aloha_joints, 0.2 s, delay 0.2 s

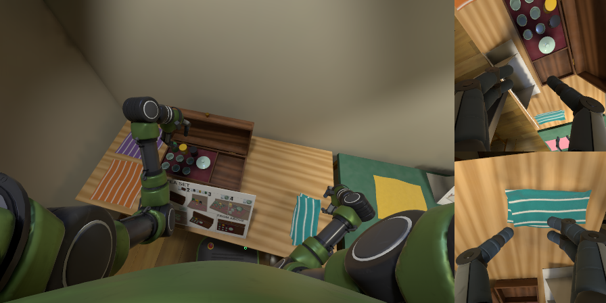R joints 49 -16 111 26 -64 137, 332 -445 182, 0 0 -100, -98 19 0, 49, tips 0 -34 145, 12 33 146, -12 33 147. L joints 7 10 127 29 -104 148, 498 219 418, 0 0 -100, 76 -64 0, 49, tips 0 33 145, 12 -33 147, -12 -32 147. Torso joints 841. Base. Head 3 60. Camera 99 3 1030, 50 3 -87, 5 -100 0
[0.119, 0.170, 2.210, 0.505, -1.824, 2.590, 0.39, 0.000, 0.033, 0.145, 0.012, -0.033, 0.147, -0.012, -0.032, 0.147, 0.861, -0.279, 1.942, 0.461, -1.122, 2.385, 0.39, 0.000, -0.034, 0.145, 0.012, 0.033, 0.146, -0.012, 0.033, 0.147, 0.841, 0.000, 0.000, 0.000, 0.051, 1.051]

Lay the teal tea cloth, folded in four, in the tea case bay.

[0.119, 0.171, 2.209, 0.504, -1.824, 2.590, 0.39, 0.000, 0.034, 0.146, 0.012, -0.032, 0.147, -0.012, -0.032, 0.147, 0.885, -0.339, 1.816, 0.506, -0.957, 2.295, 0.43, 0.000, -0.036, 0.145, 0.012, 0.035, 0.146, -0.012, 0.035, 0.147, 0.841, 0.000, 0.000, 0.000, 0.052, 1.050]
